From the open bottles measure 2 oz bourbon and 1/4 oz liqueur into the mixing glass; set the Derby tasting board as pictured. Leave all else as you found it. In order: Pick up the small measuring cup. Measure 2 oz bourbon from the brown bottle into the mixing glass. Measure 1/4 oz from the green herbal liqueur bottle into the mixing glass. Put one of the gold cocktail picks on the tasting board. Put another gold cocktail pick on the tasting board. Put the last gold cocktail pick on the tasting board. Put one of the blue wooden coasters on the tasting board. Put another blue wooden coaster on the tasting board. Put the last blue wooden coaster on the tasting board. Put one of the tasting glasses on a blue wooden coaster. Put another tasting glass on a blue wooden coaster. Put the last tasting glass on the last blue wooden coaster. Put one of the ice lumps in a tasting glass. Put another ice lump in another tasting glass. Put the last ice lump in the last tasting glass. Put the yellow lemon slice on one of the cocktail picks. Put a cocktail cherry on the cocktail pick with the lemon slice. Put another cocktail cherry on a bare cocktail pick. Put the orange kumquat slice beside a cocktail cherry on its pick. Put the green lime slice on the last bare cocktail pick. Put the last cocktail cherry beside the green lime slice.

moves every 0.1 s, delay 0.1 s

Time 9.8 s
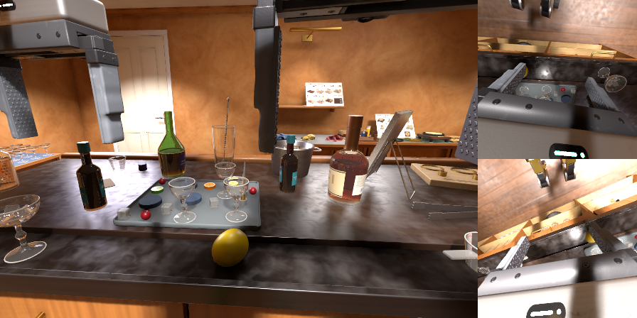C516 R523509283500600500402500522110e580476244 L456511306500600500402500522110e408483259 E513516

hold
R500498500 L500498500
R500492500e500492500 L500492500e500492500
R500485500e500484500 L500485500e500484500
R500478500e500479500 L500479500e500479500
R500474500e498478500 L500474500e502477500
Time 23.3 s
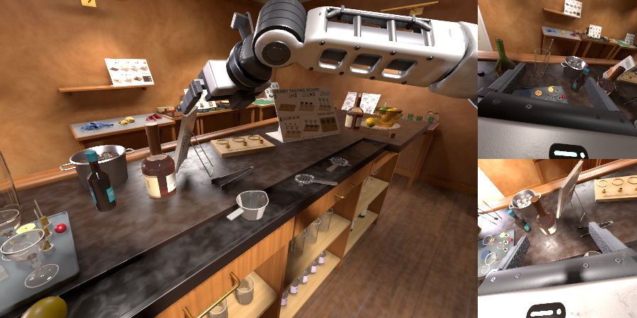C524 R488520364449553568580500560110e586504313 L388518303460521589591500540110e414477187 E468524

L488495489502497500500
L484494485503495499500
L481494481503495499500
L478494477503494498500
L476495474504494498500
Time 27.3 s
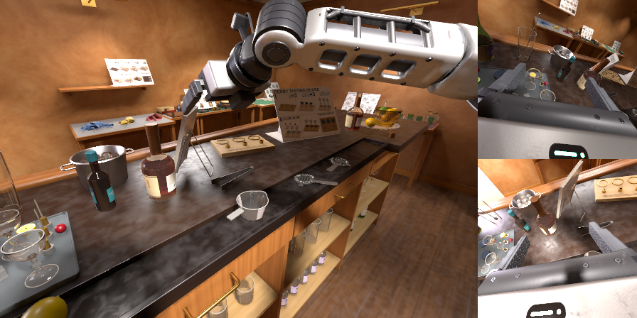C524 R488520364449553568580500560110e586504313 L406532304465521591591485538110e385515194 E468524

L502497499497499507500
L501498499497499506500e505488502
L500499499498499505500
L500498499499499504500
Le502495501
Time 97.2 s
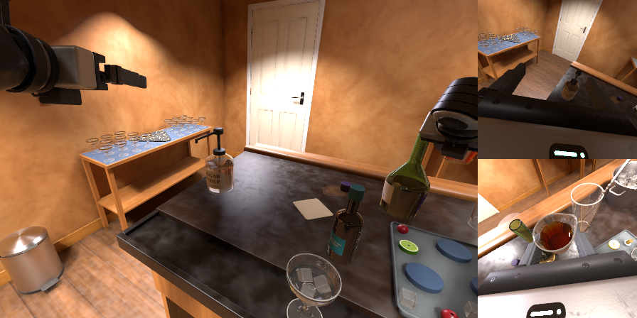C524 R625542357569554549558500418054e621521267 L445507352512521597599500487110e383522261 E500524

R535500508500517500500
R531500507500515500500e486495518
R526500506500513499500
R515498504
R505499501500502500500
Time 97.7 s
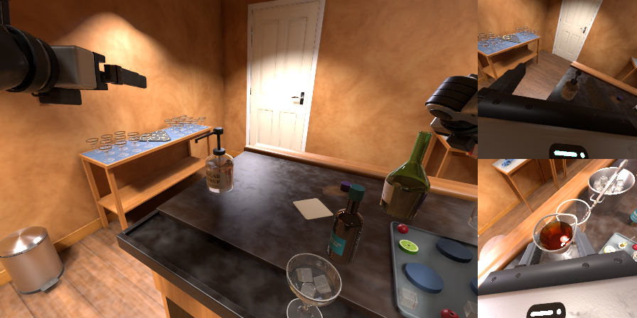C524 R641542361580553528533500406054e615519275 L445507352512521597599500487110e383522261 E500524

hold
hold
hold
hold
hold
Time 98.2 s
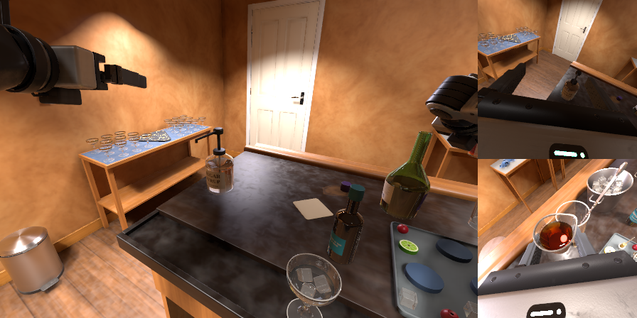C524 R642542361580553528533500406054e614519276 L445507352512521597599500487110e383522261 E500524

R500500500
hold
hold
R508501503500502500500
R521502507500503500500
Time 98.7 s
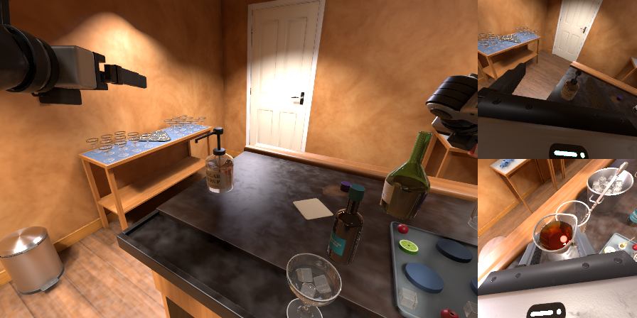C524 R642542362580553528533500406054e614519276 L445507352512521597599500487110e383522261 E500524

R530504511500504500500
R535504513501505500500
R531503513505506502500
R524501511510507505500
R514499509513507508500
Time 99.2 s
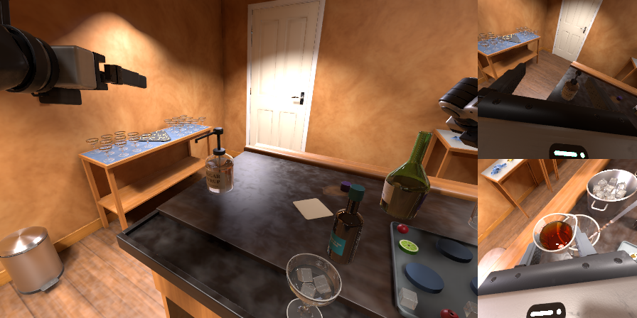C524 R658544367581554522523505403054e608522283 L445507352512521597599500487110e383522261 E500524

R506498506515506509500
R501497505516506509500
R500498504515506509500
R500499504513505508500
R500499502512504506500
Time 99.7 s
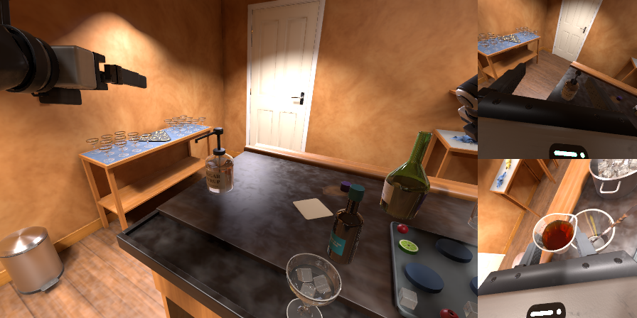C524 R660543371574561529509533406054e606523285 L445507352512521597599500487110e383522261 E500524

R500499502512504506500
R501499502512504506500
R500499502511503506500
R501499502511503505500
R501499501511503505500
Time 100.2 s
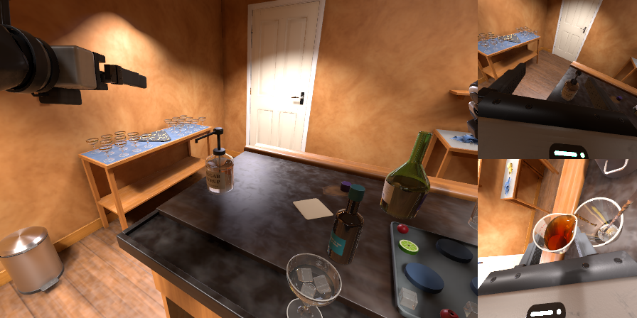C524 R660543372570562537498553415054e610523282 L445507352512521597599500487110e383522261 E500524

R501498501511503505500e508499492
R501497501511503505500
R501496501511503504500
R500496500511503504500
R501495500511503504500
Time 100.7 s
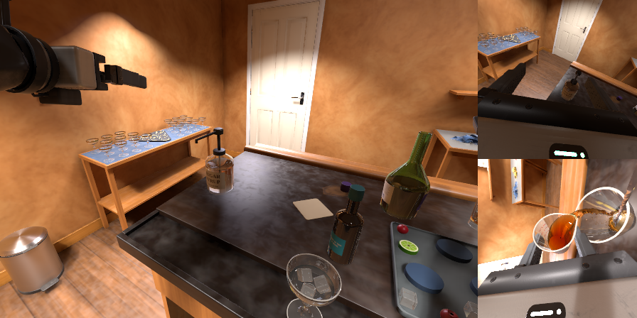C524 R661542372567559545488568428054e614524278 L445507352512521597599500487110e383522261 E500524

R501495501511502504500
R501496501511502504500
R501496500512502504500
R502495499512502504500
R501495499512502504500
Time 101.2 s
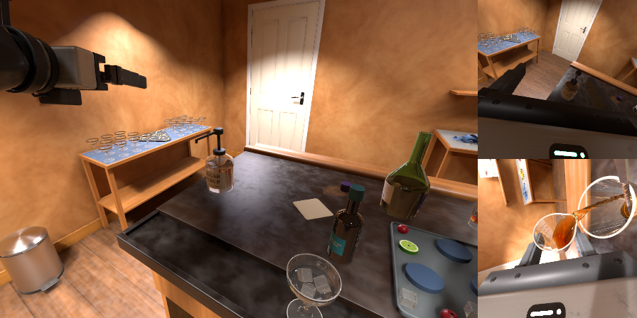C524 R661539372565554554479581445053e618526273 L445507352512521597599500487110e383522261 E500524

R501495499512502504500
R501496499512502504500
R501496499512501504500
R501496499513501504500
R501496499513501504500
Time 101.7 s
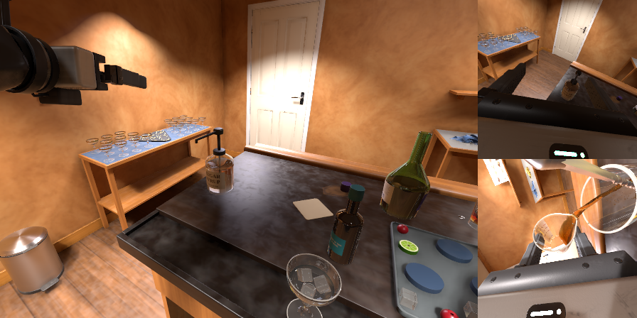C524 R662537372563545564471589465053e623528267 L445507352512521597599500487110e383522261 E500524

R501498498512501504500
R501500498513501504500
R501501498514500504500
R501501497513500504500e507505485
R501502497513500504500
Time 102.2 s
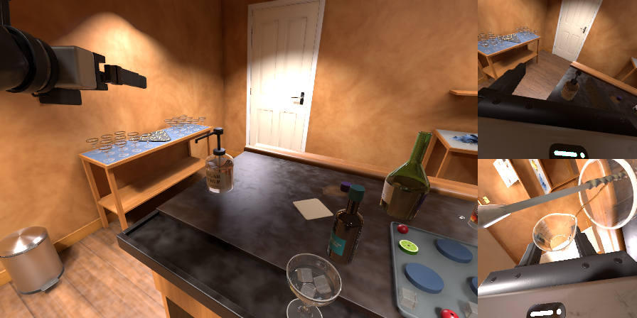C524 R663537371561533572464592488053e626532261 L445507352512521597599500487110e383522261 E500524

R501502497513500504500
R501502497513500503500
R501502497513500503500
R500501498510500503500
R500500499
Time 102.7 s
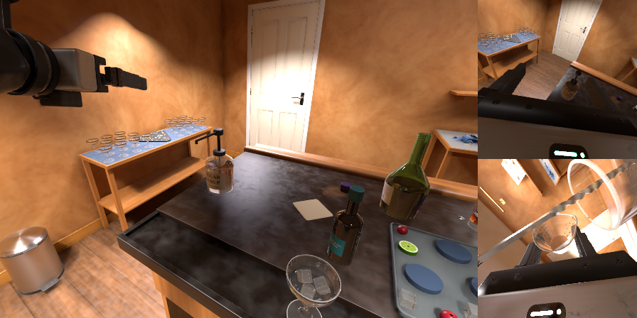C524 R663538369559519578458590509053e629536255 L445508352512521597599500487110e383522261 E500524

hold
hold
hold
hold
hold
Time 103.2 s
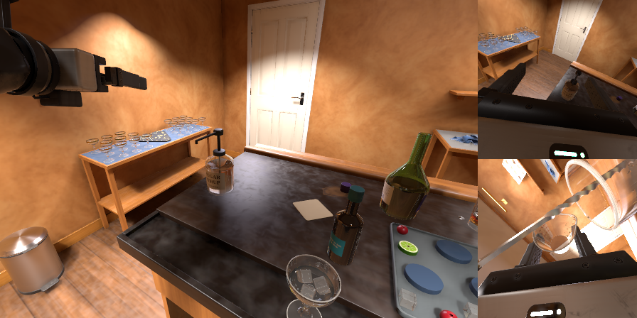C524 R663538369559518579457590511053e630536254 L445508352512521597599500487110e383522261 E500524

R500499502493500498500 L492500506500502500500
R500498503486500495500 L483500512500504500500
R498497504482500494500 L474500519500505500500
R498497504481500495500 L470500522500506500500
R499498504481500495500 L473500520500506500500
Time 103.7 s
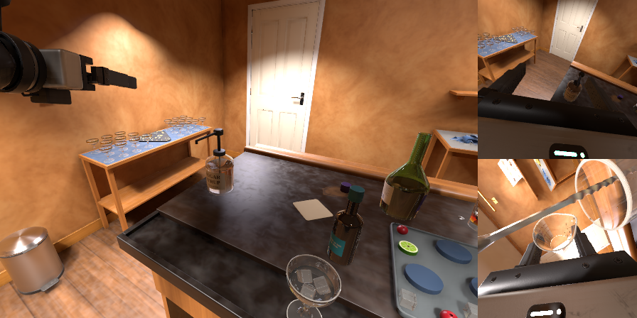C524 R663537370560530574463593493053e628534258 L437508358518521596598500482110e382524259 E500524

R499500504482500494500e490487517 L479500515501505500500
R498502503482499494500 L489499508
R499503502481499494500
R499505502481498494500
R499507501482498494500
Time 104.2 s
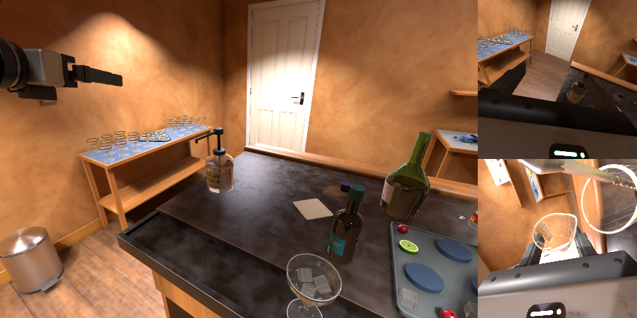C524 R662537372563547561473588460053e623528267 L430507364524520595597500476110e380526257 E500524

R498507501482497494500
R498507501482497494500
R498506500482497493500
R498507499482496493500
R499506499482496493500
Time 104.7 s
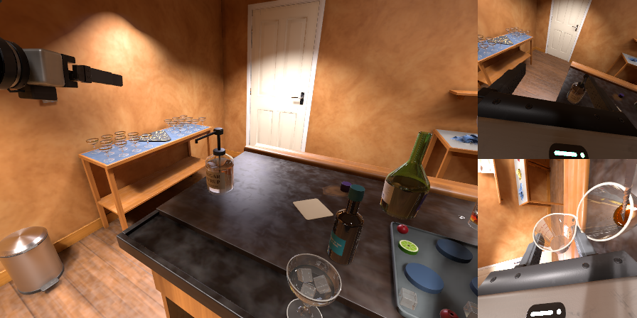C524 R661541372567557548486572432053e616525275 L430507364523520595597501476110e380526257 E500524

R499505498483496493500
R498504498483495493500
R499503498483495492500
R499501497483495492500
R497501496483495491500
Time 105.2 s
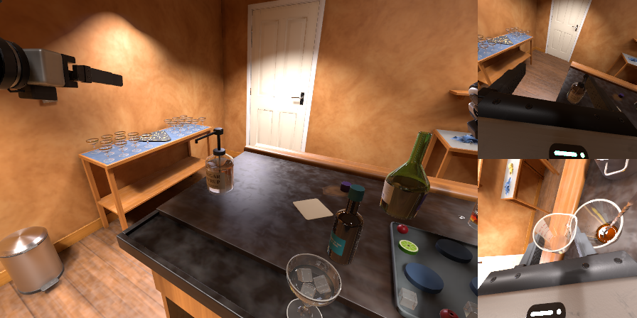C524 R661543371571561534502548412053e610523282 L430507364523520595597501476110e380526257 E500524

R495501495483494491500
R492501495484494491500 L500500500
R489501493484494491500e500495498
R487499492484494491500
R486491492485494491500
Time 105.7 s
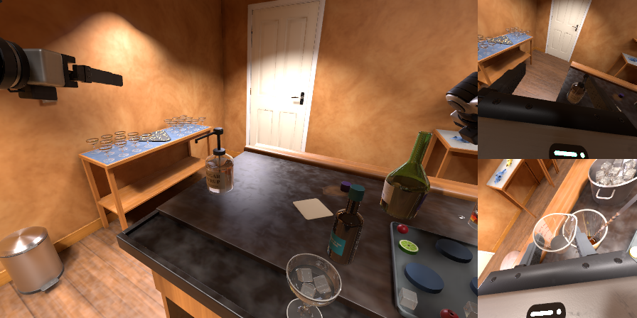C524 R657544368578557524518517403053e608522284 L430507364523521595597500476110e380526257 E500524

R486481493487495492500
R484468495492494495500
R479461497497492498500
R468471495499488499500
R457487494500484500500
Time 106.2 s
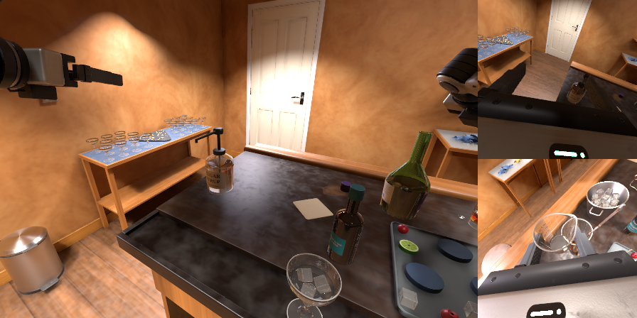C524 R647530365581553527531500405053e608516281 L430507364523520595597500476110e381526257 E500524

R452497494500481500500e518497478
R451500495500481500500e515498480
R450501495500481501500e511499485
R449501494500481501500
R449501494500481501500
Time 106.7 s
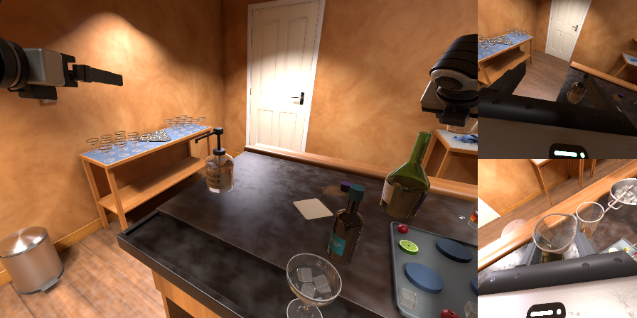C524 R621528362567552552561500421053e616514271 L430507364524520595597500476110e381526257 E500524

R449501494500481501500
R449501494500481501500
R448501494500480500500
R448501493500480500500e500496498
R448501493499481500500
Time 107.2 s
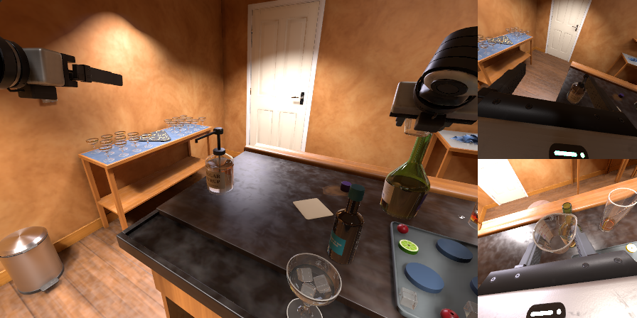C524 R594528358545552573585500448053e618515268 L430507364523520595597500476110e381526257 E500524

R448500492500481501500
R448501492500481501500
R448500492500481500500
R448500492500480500500e493494505
R448500491500480500500
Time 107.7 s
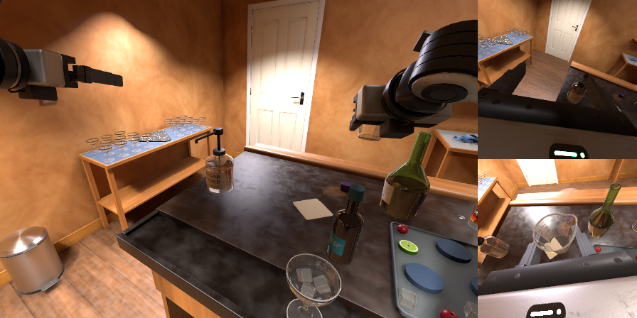C524 R566529354517552583598500480053e617513270 L430507364523520595597501476110e380526257 E500524

R448499491500481500500
R448500491499481500500
R448501491499481501500
R448500490500480501500
R448500489500480500500e487495511
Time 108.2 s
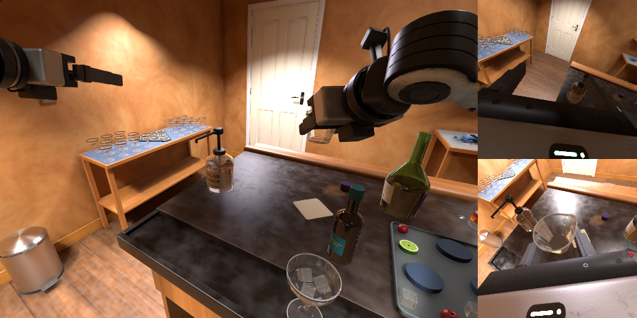C524 R538528349487553584599500515053e612510274 L430507364523520595597500476110e381526257 E500524

R448500489500481500500e485494512
R450500489500482500500e484495513
R456500490500483500500e486498512
R464499492500486501500e488499510
R479500496500492501500
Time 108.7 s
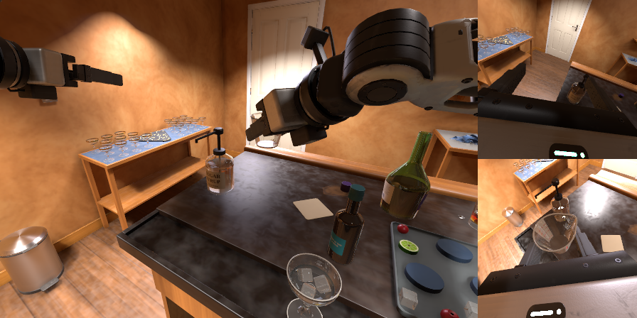C524 R513528343461553575588500547053e604508281 L430507364523520595597500476110e381526257 E500524

R493500499
hold
hold
hold
hold
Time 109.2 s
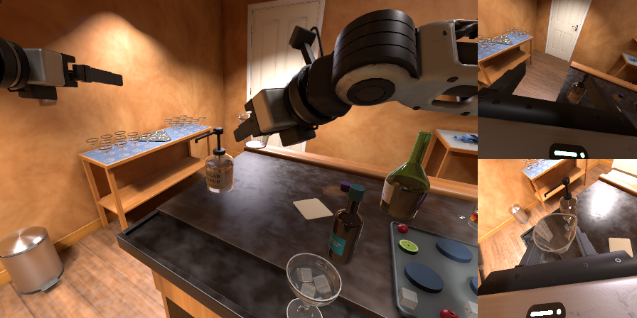C524 R509528342457553573586500550053e602508282 L430507364523520595597500476110e381526257 E500524

B500500495
B500500487
B500500477
R501500500 B500500468
L501500501 B500500459
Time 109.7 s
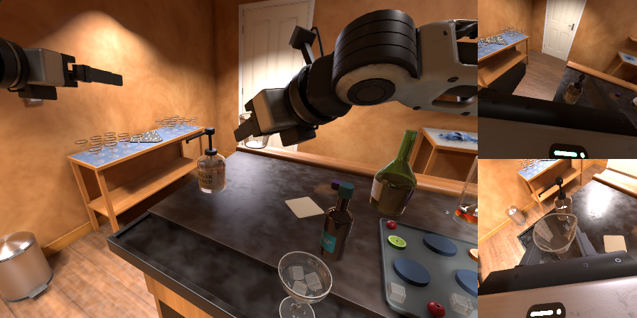C524 R509528342457553573586500550053e601508284 L430507364523520595597500476110e380526256 E500524

B500500451
R501500500 L502500500 B500500443
B500500436
L501500500 B500500431
B500500426
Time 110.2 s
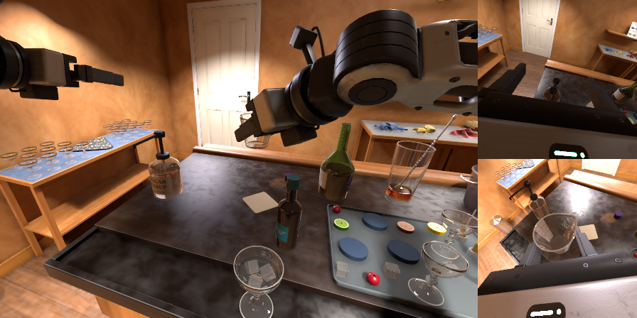C524 R510528342457553573586500550053e600508285 L431507364524521595597500476110e380526254 E500524

B500500422
R501500499 L501500500 B500500419
B500500418
B500500417
B500500417
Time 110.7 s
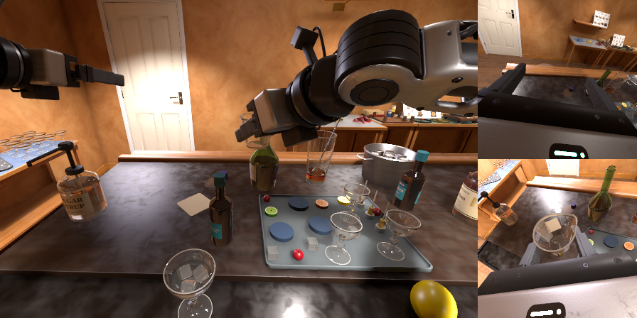C524 R510528342457553573586500550053e600508285 L431507364524521595597500476110e380526254 E500524

B500500419
B500500422
B500500426
B500500431
B500500437
